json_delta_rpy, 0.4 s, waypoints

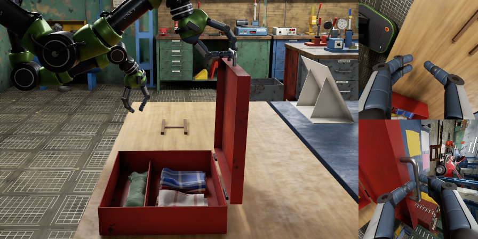R 824 -219 426, 85 0 -53, 53 0 85, 4, tips 0 -12 145, 12 9 146, -12 9 146. L 520 286 142, 0 0 -100, 89 46 0, 22, tips 0 20 145, 12 -19 147, -12 -19 146. Base. Camera 688 -1340 545, 0 96 -27, 100 0 0

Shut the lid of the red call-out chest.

{"right": {"position": {"x": -12.6, "y": 1.2, "z": 3.1}, "rotation": {"roll": -0.2, "pitch": -1.0, "yaw": 0.0}, "grip": 0.00, "thumb": {"thumb_x": 0.0, "thumb_y": 19.0, "thumb_z": -9.1}, "index": {"index_x": 0.0, "index_y": -13.9, "index_z": -6.6}, "middle": {"middle_x": 0.0, "middle_y": -12.5, "middle_z": -5.6}}, "left": {"position": {"x": -0.3, "y": 0.4, "z": 0.0}, "rotation": {"roll": 0.0, "pitch": -0.1, "yaw": 0.0}, "thumb": {"thumb_x": 0.0, "thumb_y": 0.6, "thumb_z": 0.5}, "index": {"index_x": 0.0, "index_y": -0.4, "index_z": -0.6}, "middle": {"middle_x": 0.0, "middle_y": -0.1, "middle_z": -0.1}}, "base": {"forward": 0.1, "left": 0.1, "turn_left": 0.0}}
